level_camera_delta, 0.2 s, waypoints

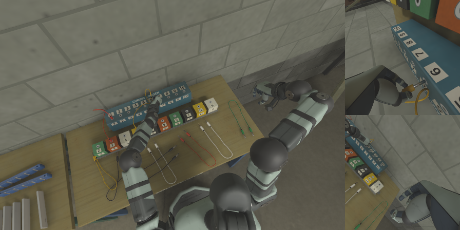R 323 681 421, 0 100 0, -38 0 93, 15, tips 13 20 104, 12 59 106, 5 36 62, -8 34 55. L -186 951 609, -56 50 66, -74 5 -67, 3, tips 11 -28 104, 13 -50 105, 6 -37 54, -8 -36 48. Base. Camera 1915, -6 89 46, 100 6 0

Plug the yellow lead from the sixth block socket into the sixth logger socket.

R500500500500500500499t499500501i500500500m500500500r500500500 L500502500500500500497t503488496i502512495m500500500r500500499
